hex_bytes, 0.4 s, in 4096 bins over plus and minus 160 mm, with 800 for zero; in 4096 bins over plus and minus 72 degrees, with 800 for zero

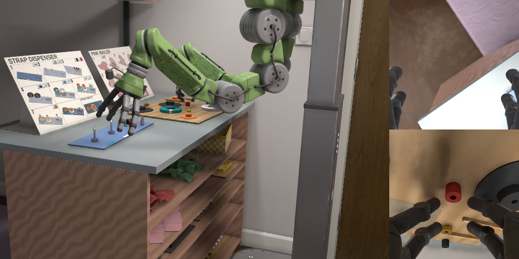R -22 398 2243, 1 88 47, -100 0 2, 33, tips 19 -24 146, 18 25 147, -18 25 147, -18 -25 147. L -225 316 1329, -38 91 -17, -56 -8 83, 126, tips 18 74 147, 18 -74 147, -18 -74 147, -18 74 147. Base. Camera 449, 1 24 97, 100 -3 0

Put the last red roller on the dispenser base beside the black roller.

83E7FA887800800800D4F80084D8008007A28018007A2801800863801800800800800800800000800800800800800800800800800800800800800800800
